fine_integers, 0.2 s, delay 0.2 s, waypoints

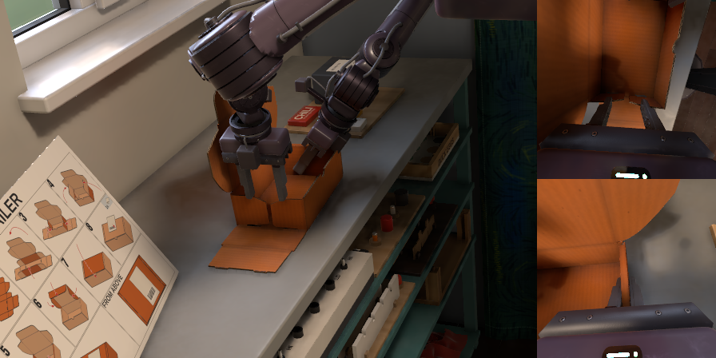R 486 -87 23, 61 8 -79, 13 -99 0, 9. L 445 116 74, 3 -14 -99, -99 -14 -1, 50. Base. Camera -320 1284 774, 49 -76 -44, -87 -48 -14
48572,-8732,2330,-29281,-1910,-10060,932,44542,11640,7421,23037,-20041,1742,5049,0,0,0

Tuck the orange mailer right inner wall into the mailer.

48657,-8435,1336,-29212,-1941,-10084,512,44484,11826,6645,22983,-19956,1634,5154,1,10,6
